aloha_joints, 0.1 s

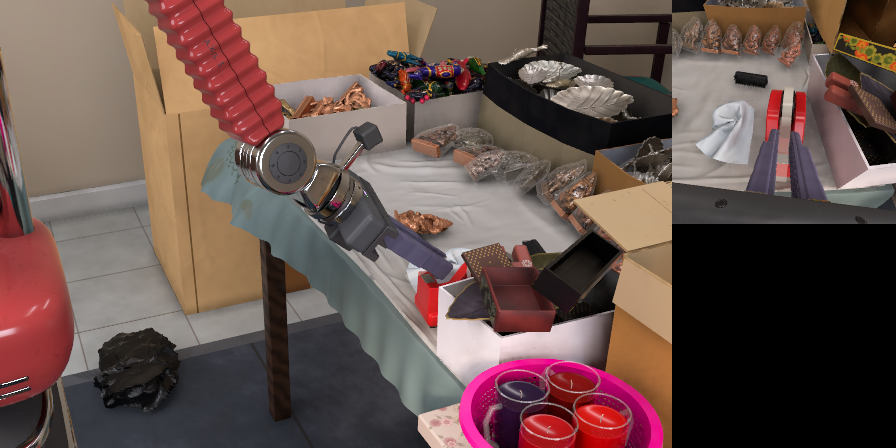R joints -71 36 118 -26 -26 -159, 196 659 82, 6 77 -64, 98 -16 -9, 14. Camera 1038 169 610, -83 34 -44, 39 92 -1
[-1.232, 0.622, 2.067, -0.460, -0.455, -2.769, 0.11]

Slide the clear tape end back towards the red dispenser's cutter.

[-1.238, 0.643, 2.026, -0.464, -0.437, -2.757, 0.10]
